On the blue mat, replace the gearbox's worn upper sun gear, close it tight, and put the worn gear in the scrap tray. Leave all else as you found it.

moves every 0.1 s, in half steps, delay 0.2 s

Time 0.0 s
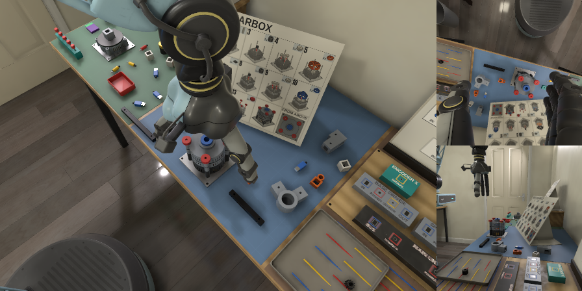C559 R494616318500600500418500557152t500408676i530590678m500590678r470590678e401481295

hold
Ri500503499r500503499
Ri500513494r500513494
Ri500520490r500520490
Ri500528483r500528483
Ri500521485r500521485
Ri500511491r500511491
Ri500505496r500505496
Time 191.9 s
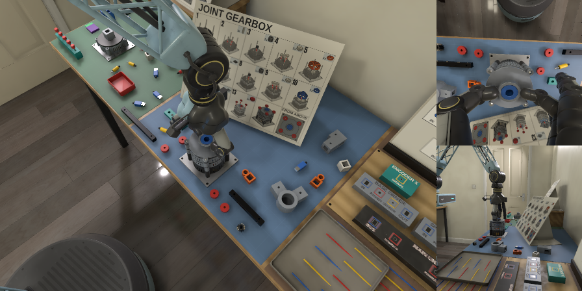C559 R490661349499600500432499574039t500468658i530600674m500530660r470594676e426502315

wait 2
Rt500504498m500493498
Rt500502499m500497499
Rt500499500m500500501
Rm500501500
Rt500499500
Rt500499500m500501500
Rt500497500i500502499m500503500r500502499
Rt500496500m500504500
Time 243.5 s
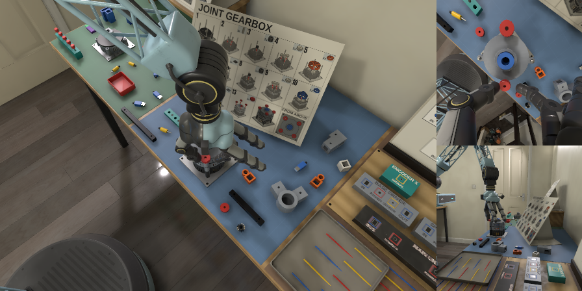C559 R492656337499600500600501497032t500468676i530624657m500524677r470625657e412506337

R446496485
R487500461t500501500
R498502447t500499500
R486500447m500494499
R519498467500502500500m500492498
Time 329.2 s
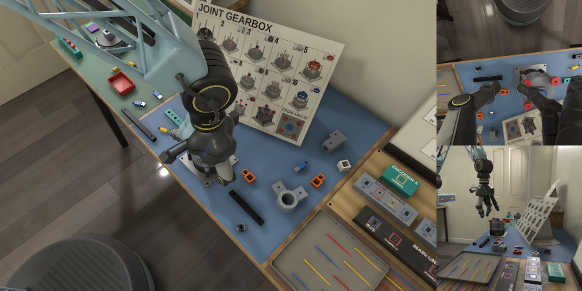C559 R496647322500600500440500580032t500471676i530622660m500526678r470624657e420492300

R556562415500436500500
R543576435500452500500
R527578460499470497500i500503497
R514572478499484497500
R506560490501492498500
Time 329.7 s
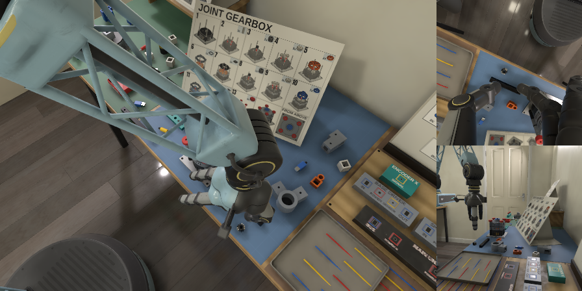C559 R510661301499600500408499538032t500471676i530620661m500526678r470624657e437501285

R503544495501496498500i500503497
R501528498
Ri500503497
R497502501i500503497
Ri500503497
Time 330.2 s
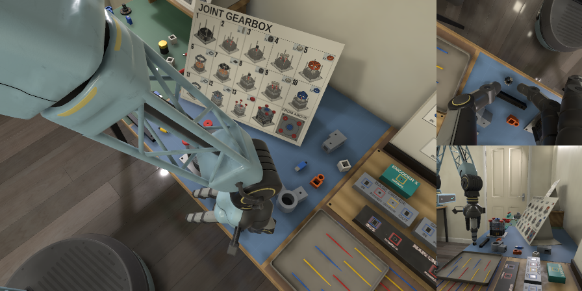C559 R511673299500600500405500532032t500471676i530618663m500526678r470624657e446510282

hold
hold
R502520501e510514514
R503538502i500506495e520526517
R503542502e523528512
R502532501e518522505
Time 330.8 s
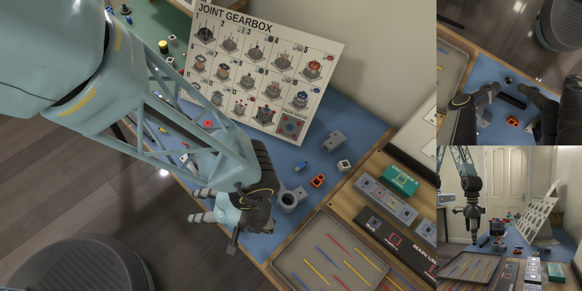C559 R511675299500600500405500533032t500471676i530616665m500526678r470624657e447511283

R500516500i500505496e511512502
Ri500505496e504506500
R498502499i500505496
R498502499i500504496
Rt500502500m500498500
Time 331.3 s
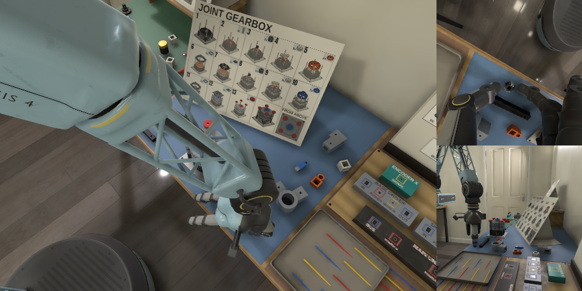C559 R512681299500600500405500533032t500471676i530621661m500527678r470624657e451515285

Rt500505500m500494500
R498500499t500509500m500491500
Rt500511500m500488500
R500500500t500502499i500503497m500496498
Rt500505498i500501499m500493497r500498502
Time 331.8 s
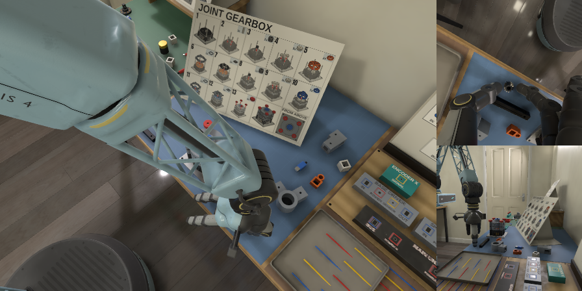C559 R512681299500600501405500533025t500475676i530621660m500523679r470624657e450515285

Rt500507497i500497502m500488495r500493506
Ri500494505m500489496r500491508
Ri500493505r500491507
Ri500495503r500491507
Ri500496503r500494504
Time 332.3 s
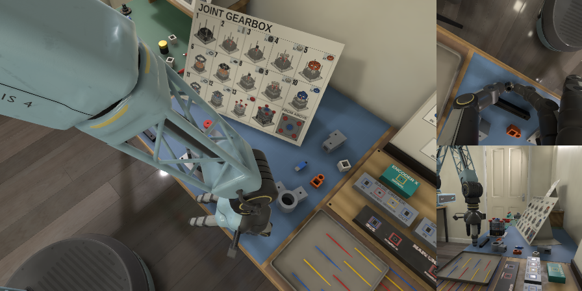C559 R512681299500600500405500533016t500479675i530615666m500518677r470619662e450515285

R500498500i500494504r500497502
R500486500
R500476500i500498501r500497502
R500470500i500499501
R500472500i500498501
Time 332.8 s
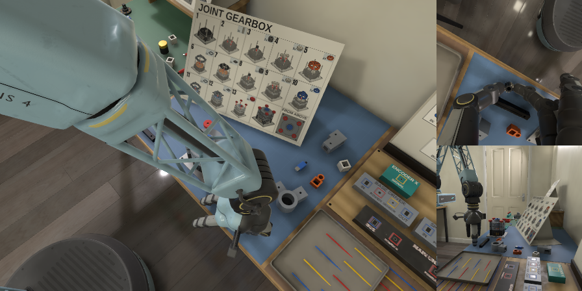C559 R512681299500600500405500533016t500479675i530606671m500518677r470609670e450514285

R500482500
R500492500499500502500i500501499
Ri500499500
hold
R497496501i500496502
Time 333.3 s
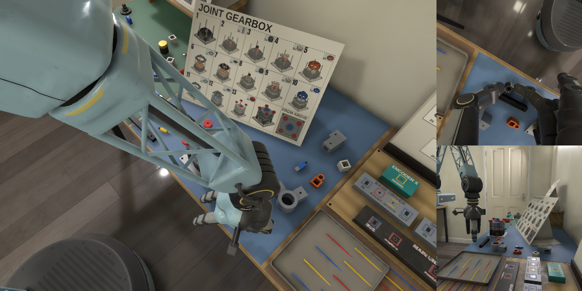C559 R511675299500600500405500533016t500479675i530604673m500518677r470606671e447511284

R499478502t500507498i500495502
R500452500
R500416500i500496502
R490396505i500496502
R456408529500504500500
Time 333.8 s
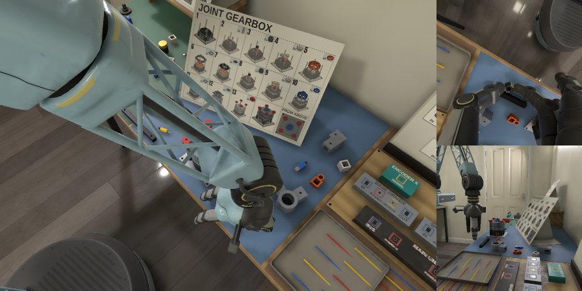C559 R512670299500600500405500533016t500479675i530599675m500518677r470606671e445508284

R416438551501508503500
R390470570501512503500
R380488574501512503500e435462544
R377500576500512504500
R377500579501512506500
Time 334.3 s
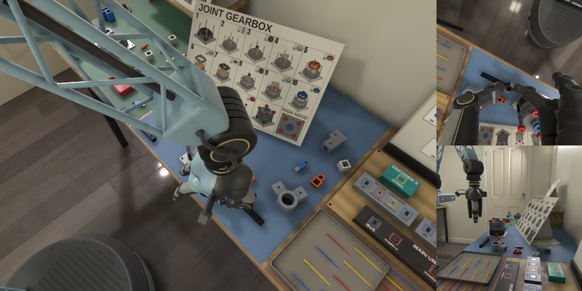C559 R497651308500600501407500537016t500479675i530595676m500518677r470606671e427493286

R380500578501512506500
R383500580502512504500
R387500590501510503500
R393500596502510504500
R400500603502512504500
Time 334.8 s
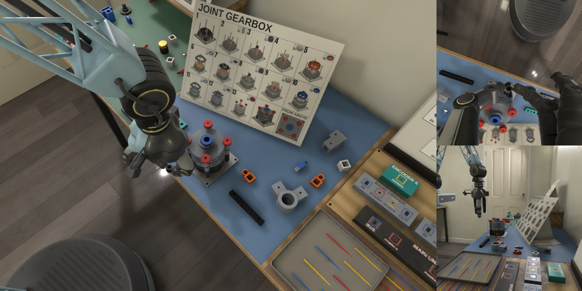C559 R466651329497600502412497547016t500479675i530595676m500518677r470606671e412486296

R409500608502512504500e459500554
R418500616502512504500
R425500623502512504500
R435500627502512504500
R441502631502510504500
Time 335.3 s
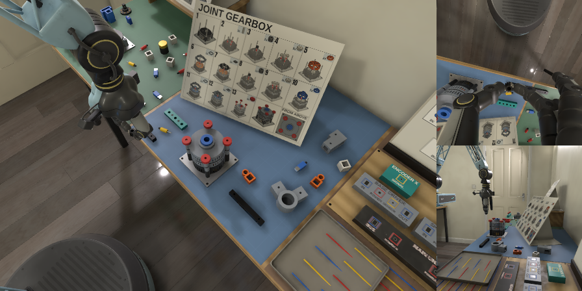C559 R441651356496600503417495556016t500479675i530595676m500518677r470606671e400485310

R446500634503510502500
R449500633503510502500
R452500633503510502500
R454502634503510502500e475534569
R454506629503510502500
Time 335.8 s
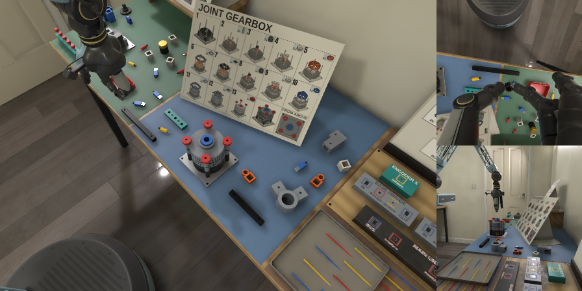C559 R425651390494600505424492564016t500479675i530595676m500518677r470606671e394490327

R456514619503510502500
R470540585503508502500
R485566550
R494576520503502499500
R500568504
